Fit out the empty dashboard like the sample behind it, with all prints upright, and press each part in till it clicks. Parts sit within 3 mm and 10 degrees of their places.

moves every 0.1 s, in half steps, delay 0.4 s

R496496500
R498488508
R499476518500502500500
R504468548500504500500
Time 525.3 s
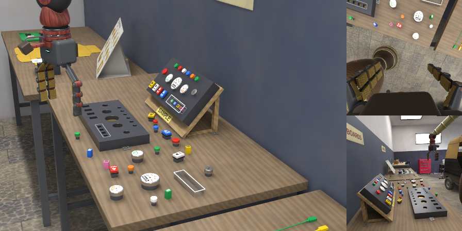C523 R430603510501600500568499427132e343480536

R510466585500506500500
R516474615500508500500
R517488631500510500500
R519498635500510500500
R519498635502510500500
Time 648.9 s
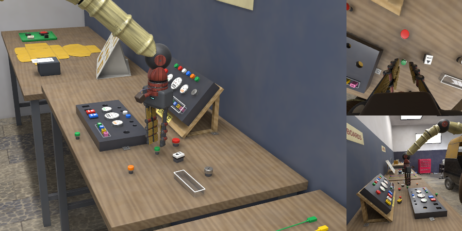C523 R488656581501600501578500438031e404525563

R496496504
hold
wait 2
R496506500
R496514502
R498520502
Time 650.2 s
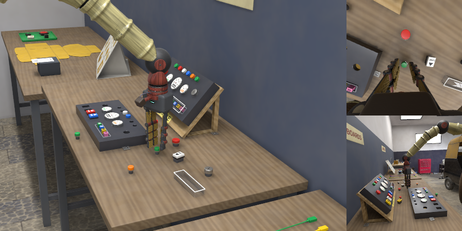C523 R488660581501600501578500438031e405528563

hold
R498496500
hold
hold
hold
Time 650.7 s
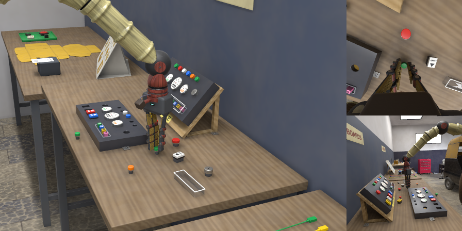C523 R488661581501600501578500438019e405528563

hold
hold
R492486508
R485472519
R472450547
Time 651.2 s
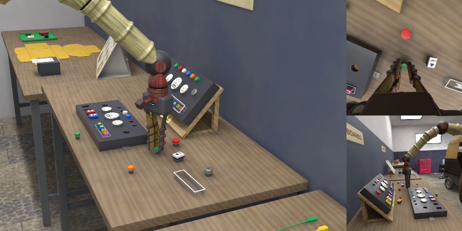C523 R488661581501600501578500438018e405529563

R456440574
R443452597
R437476605
R441494601
R449498590
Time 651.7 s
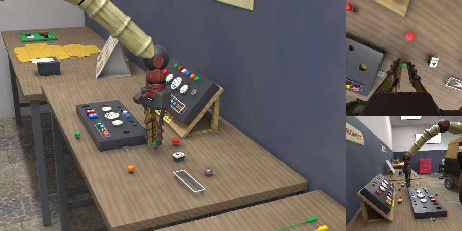C523 R485657586501600501578500438017e402524566

R458496570
R468494548
R481496527
R489498513
hold
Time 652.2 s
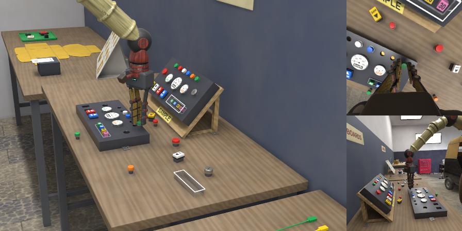C523 R471651612501600500578499438017e393518578

hold
hold
hold
hold
R498496498
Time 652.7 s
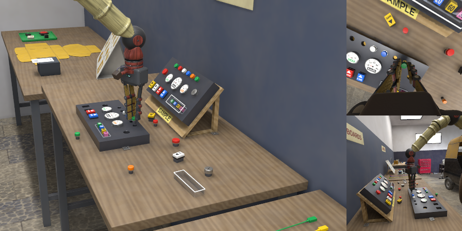C523 R466650620501600501578500438017e391517582

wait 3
R498500498
R496504498
R496508500
R498510500
R498510500
R498510500
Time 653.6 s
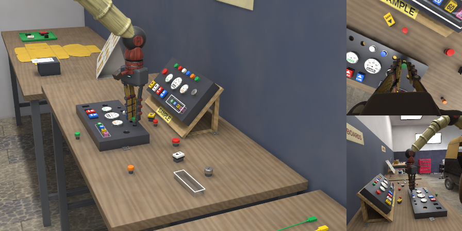C523 R466651619500600501578500438017e391518582

R496512498
R496510498
hold
R496502500
hold
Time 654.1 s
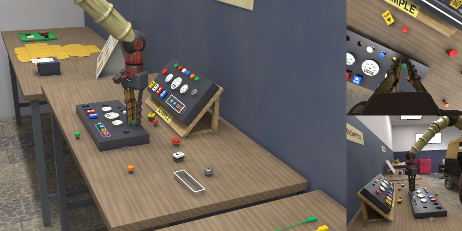C523 R466655619501600501578500438017e392519582

hold
R496510498
R496520498
R498526498
R498532498
R496534498
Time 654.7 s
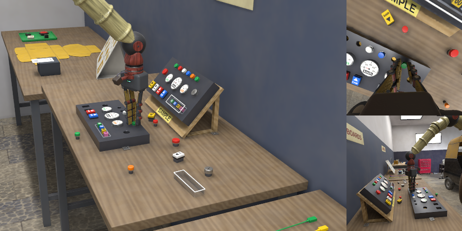C523 R466655619501600501578500438017e392520582

R496532498
hold
hold
R496514498
R496498498
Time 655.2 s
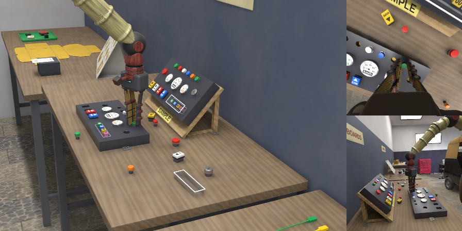C523 R466655620501600501578500438017e393522583

R496492498
R496490498
hold
hold
hold
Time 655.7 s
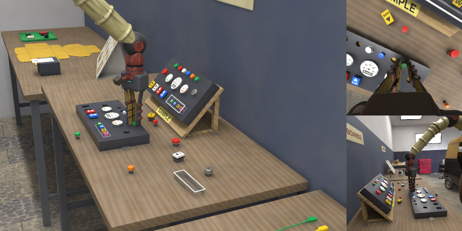C523 R466655620500600501578500438017e393521583

R496492498500500500510
R496496498500500500507
hold
hold
hold
hold
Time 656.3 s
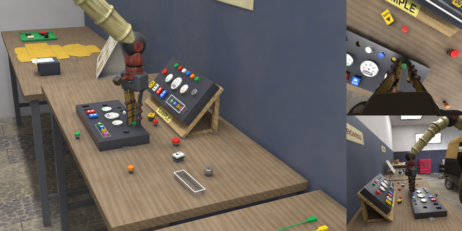C523 R466655620501600501578500438017e392520582

hold
hold
hold
hold
R498484500
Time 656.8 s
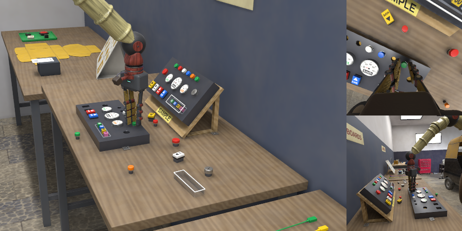C523 R466655619501600501578500438025e392520582

R498472498500500500514
R505466490
R515470479
R540480452
R564492425
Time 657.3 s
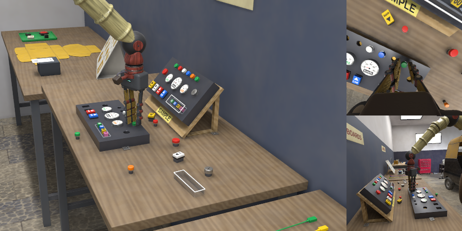C523 R466654619501600501578500438025e392520582

R579500404
R585498396
R587496394
R585496396
R585496398
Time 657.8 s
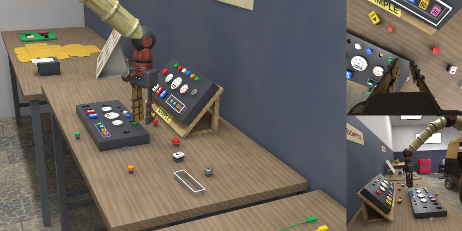C523 R477649607500600501578500438036e395519576

R585496398
R585498396
R583500396
R581510402
R575520412
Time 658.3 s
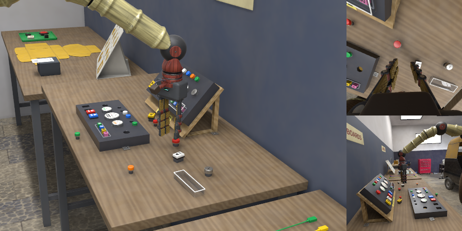C523 R501649579500600501579501438039e408530563

R558526429
R541524448498500496500
R521512471
R507502488
R500494498
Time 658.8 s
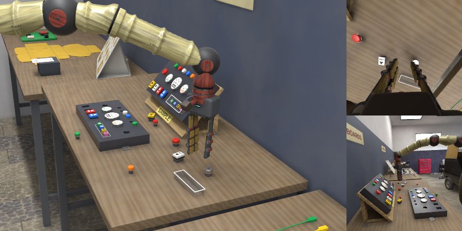C523 R524653553499600501578501438039e421551549

R496496500
hold
hold
hold
hold
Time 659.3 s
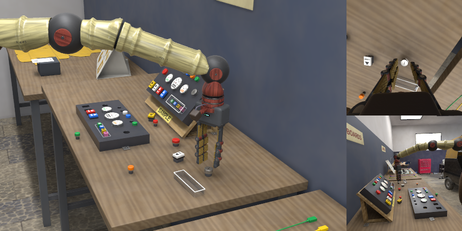C523 R529655547501600500579500438039e425563546

R492496502
hold
hold
hold
R494504500
R494512502
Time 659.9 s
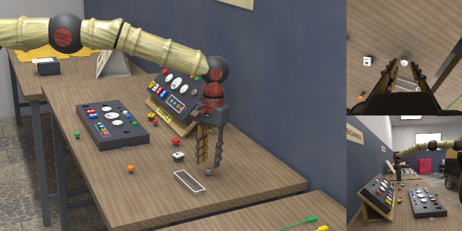C523 R529656547501600500579499438039e425562546

R492518502
R494516500500500500484
R494512500
R496506500
hold
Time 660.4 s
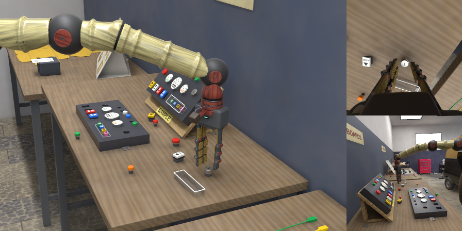C523 R528658548501600500579499438039e425563546

hold
R494494500500500500463
hold
hold
hold
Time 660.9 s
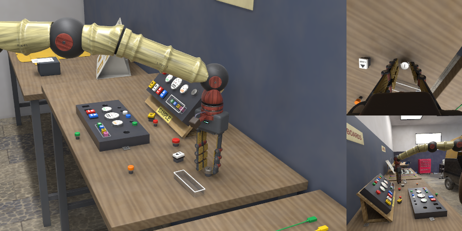C523 R529661548501600500579500438034e425566546

hold
hold
hold
hold
R486484507
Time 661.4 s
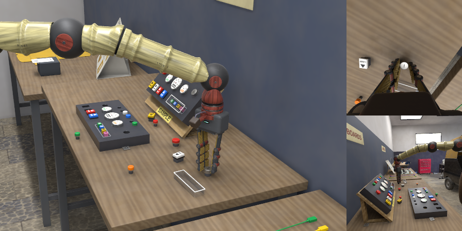C523 R529661548501600500579500438026e425566546

R475470515500502498500
R458452532500506498500
R438442547500510500500
R421450564500512500500
R408470577500514502500
